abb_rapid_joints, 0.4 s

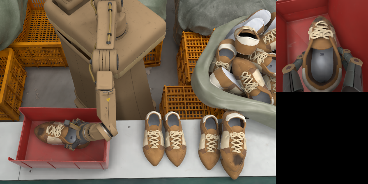R joints 46 87 51 154 -75 64, 202 -363 850, -58 -35 -73, -52 86 0, 70, tips 0 -42 122, 10 42 123, -10 42 123. Torso joints 530. Camera 600 -426 1879, -30 32 -90, 72 70 0
MoveAbsJ [46.1,86.9,50.7,153.7,-75.3,64.0], vmax, fine, tool0;
g_MoveTo 70.2;
Set_thumb [0.0,-42.3,122.4];
Set_index [9.7,42.5,123.3];
Set_middle [-9.7,42.1,123.2];
Set_torso [530.5];

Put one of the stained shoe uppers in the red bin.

MoveAbsJ [46.0,86.9,50.7,153.7,-75.4,64.1], vmax, fine, tool0;
g_MoveTo 75.8;
Set_thumb [0.0,-44.3,122.4];
Set_index [9.7,46.1,123.7];
Set_middle [-9.7,45.7,123.6];
